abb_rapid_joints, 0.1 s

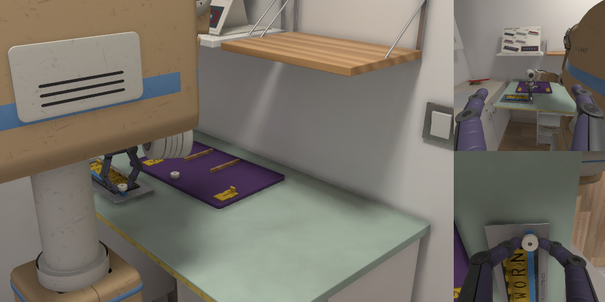R joints 0 -7 15 102 -35 -103 -65, 310 -277 39, 0 0 -100, 9 100 0, 24, tips 0 -20 146, 0 21 146. L joints -13 52 39 131 -66 50 152, 249 232 444, 12 -99 -7, -99 -12 2, 126, tips 0 75 146, 0 -74 147. Torso joints 724. Base. Camera -781 311 614, 70 -61 -37, -66 -75 -1
T_ROB_R: MoveAbsJ [0.5,-7.3,14.6,101.8,-35.4,-102.6,-64.9], vmax, fine, tool0;
T_ROB_R: g_MoveTo 23.8;
T_ROB_R: Set_thumb [0.0,-19.8,146.0];
T_ROB_R: Set_index [0.0,20.5,146.4];
T_ROB_L: MoveAbsJ [-12.8,51.9,38.9,130.7,-65.6,50.0,152.1], vmax, fine, tool0;
T_ROB_L: g_MoveTo 126.1;
T_ROB_L: Set_thumb [0.0,74.6,146.0];
T_ROB_L: Set_index [0.0,-74.1,146.5];
Set_torso [724.2];
Set_base [0.0,0.0,0.0];

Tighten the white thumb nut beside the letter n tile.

T_ROB_R: MoveAbsJ [1.3,-8.3,16.7,101.3,-40.6,-103.0,-76.9], vmax, fine, tool0;
T_ROB_R: g_MoveTo 7.1;
T_ROB_R: Set_thumb [0.0,-14.8,146.0];
T_ROB_R: Set_index [0.0,15.5,146.4];
